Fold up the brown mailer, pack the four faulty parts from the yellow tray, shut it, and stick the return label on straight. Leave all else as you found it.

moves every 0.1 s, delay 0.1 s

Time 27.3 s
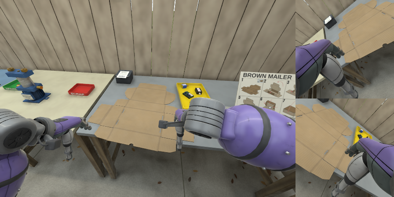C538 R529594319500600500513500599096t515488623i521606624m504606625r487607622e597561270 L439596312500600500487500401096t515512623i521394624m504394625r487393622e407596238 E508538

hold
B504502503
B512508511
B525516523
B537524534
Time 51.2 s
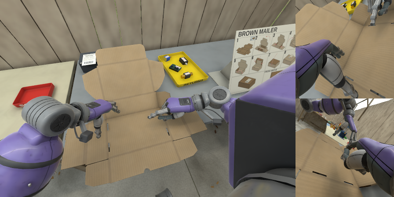C551 R511611311444583498417444498000t533578595i528610621m505540564r490537559e602581259 L457602307500600500459500409096t515512623i521394624m504394626r487393622e417587227 E470551

R452500481500494512500 L451480512500497500500
R470500488499496507500 L470488507
L490495503500499500500
R500500500500500501500 L500500500
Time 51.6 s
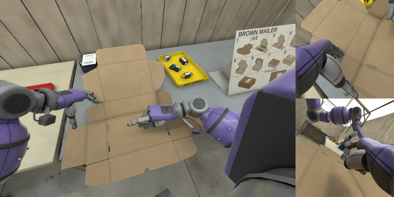C551 R494611305434575493426433492000t533578595i528610621m505540564r490537559e594589260 L441595311500600499462499408096t515512623i521394624m504394626r487393622e412582228 E470551

hold
R500500500
hold
hold
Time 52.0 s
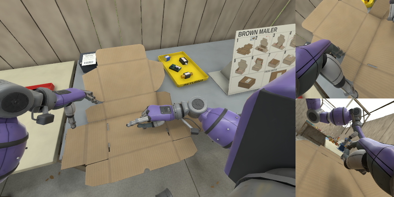C551 R494611305433574493426433492000t533578595i528610621m505540564r490537559e593589260 L441595311500600499462499407096t515512623i521394624m504394626r487393622e412582228 E470551

R501500500 L501501500
hold
R501500500
hold
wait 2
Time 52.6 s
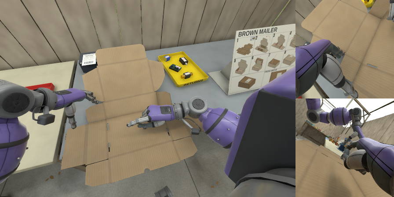C551 R495611305433574493426433492000t533578595i528610621m505540564r490537559e594589259 L441596311500600499462499407096t515512623i521394624m504394626r487393622e412582228 E470551

B499501497
B497504489
B494508477
B491513464
B488518453
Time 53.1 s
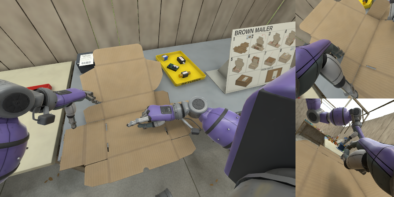C551 R495611305433574493426433492000t533578595i528610621m505540564r490537559e594589257 L441596311500600499462499407096t515512623i521394624m504394626r487393622e412582228 E470551

B486522443
B484525435
B483527428
B482529423
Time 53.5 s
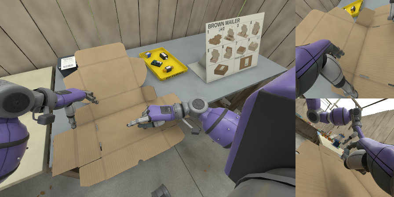C551 R495611305433574493426433492000t533578595i528610621m505540564r490537559e594589255 L441596311500600499462499407096t515512623i521394624m504394626r487393622e412582229 E470551

B481530420
B481531418
B482530421
B482529423
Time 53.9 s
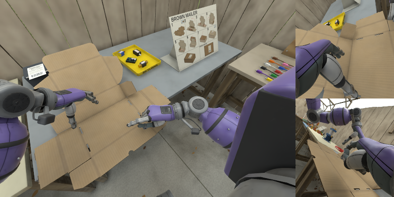C551 R495611305433574493426433492000t533578595i528610621m505540564r490537559e594589255 L441595311500600499462499407096t515512623i521394624m504394626r487393622e411582229 E470551

B483527430
B485524437
B487521444
B489517455
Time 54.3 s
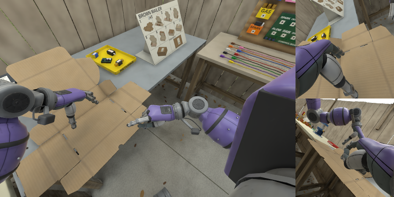C551 R495610305433574493426433492000t533578595i528610621m505540564r490537559e594589257 L441595311500600499462499407096t515512623i521394624m504394626r487393622e412582229 E470551

R500501501 B491513465
B494508478
B498503490
hold
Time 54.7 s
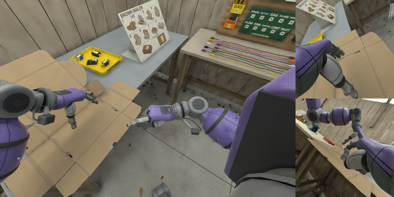C551 R495611305433574493426433492000t533578595i528610621m505540564r490537559e594589260 L441595311500600499462499407096t515512623i521394624m504394626r487393622e412582228 E470551

hold
hold
hold
hold
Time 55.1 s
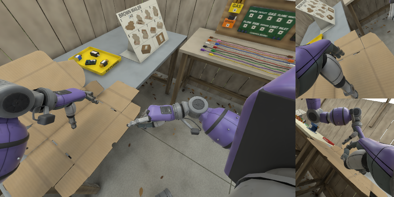C551 R495611305433574493426433492000t533578595i528610621m505540564r490537559e594589259 L441596311500600499462499407096t515512623i521394624m504394626r487393622e412582228 E470551

hold
E507499
E528495
E560489
E595483
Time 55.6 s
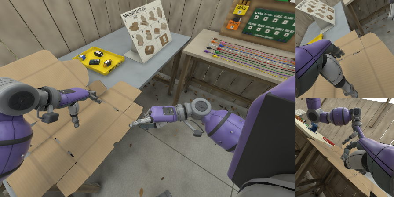C550 R501611305433574499426433499000t533578595i528610621m505540564r490537559e596589251 L449596316500600499454499411096t515512623i521394624m504394626r487393622e412582235 E475550

E621478
E632476
E627477
E605480
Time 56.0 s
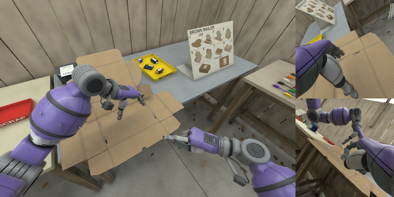C545 R537613294441574532435433536000t533578595i528610621m505540564r490537559e593591200 L497598329499600499416499445096t515512623i521394624m504394626r487393622e425584277 E505545

E572487
hold
hold
hold
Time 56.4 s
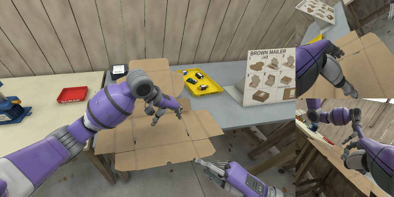C542 R552614282451574546446433550000t533578595i528610621m505540564r490537559e583592178 L521599326499600499406499467096t515512623i521394624m504394626r487393622e439585294 E519542

hold
hold
hold
R499518500 L500521500
R499536500 L500541501
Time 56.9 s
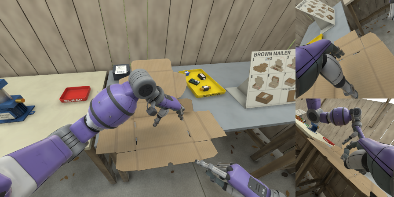C542 R552616282451574546446433551000t533578595i528610621m505540564r490537559e582592178 L522601326499600499405499468096t515512623i521394624m504394626r487393622e439586293 E519542

R499544500500501500500 L499548500500501500500
R499544500 L500541501
R499544499 L500530500
R499541501e486512513 L500520500
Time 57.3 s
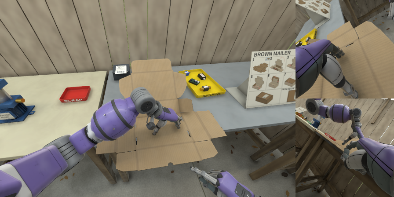C542 R552635282451574547446433551000t533578595i528610621m505540564r490537559e575597181 L522618326499600499405499469096t515512623i521394624m504394626r487393622e437591287 E519542

R498524513e491511519 L500510500
R497506524499500499500
R498491526498498498500
R500483519498497498500 Lm499499501
